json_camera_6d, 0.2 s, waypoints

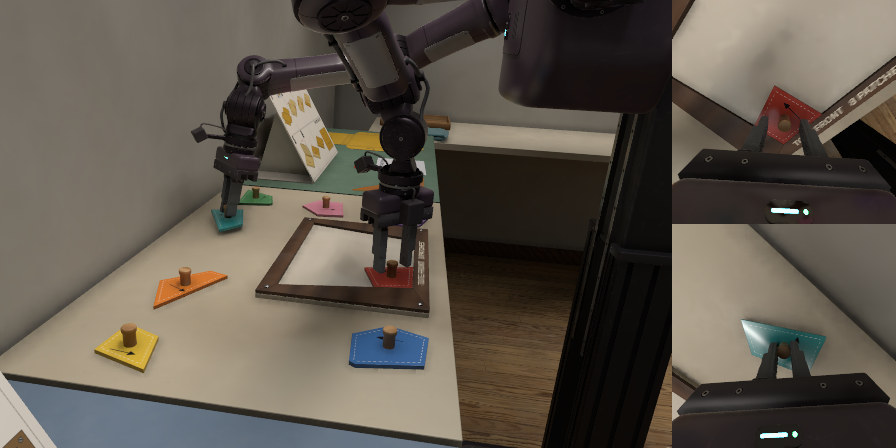R -225 -32 1109, -21 95 22, -59 -30 75, 17. L 93 61 867, -5 94 34, 84 -14 52, 44. Base. Camera 384, 5 -94 -33
{"right": {"position": [-0.225, -0.032, 1.109], "rotation": [-0.782, -0.031, -0.622, -0.586, -0.301, 0.752], "gripper": 0.017}, "left": {"position": [0.093, 0.061, 0.867], "rotation": [-0.539, -0.307, 0.784, 0.841, -0.144, 0.522], "gripper": 0.044}, "base": [0.000, 0.000, 0.000]}

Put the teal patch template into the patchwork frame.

{"right": {"position": [-0.216, -0.052, 1.099], "rotation": [-0.797, -0.037, -0.602, -0.565, -0.304, 0.767], "gripper": 0.000}, "left": {"position": [0.087, 0.043, 0.856], "rotation": [-0.565, -0.301, 0.768, 0.824, -0.154, 0.546], "gripper": 0.044}, "base": [0.000, 0.000, 0.000]}
